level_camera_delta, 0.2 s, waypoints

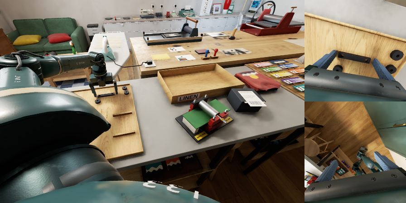R 463 236 -105, -1 100 -1, -16 -1 -99, 110. L -271 467 590, -1 100 -1, 97 1 24, 110. Base. Head 41 42. Camera 1330, 0 67 74, 100 0 0

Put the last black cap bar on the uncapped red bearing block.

R500500500 L500501501500499500480 B500500500 E499500
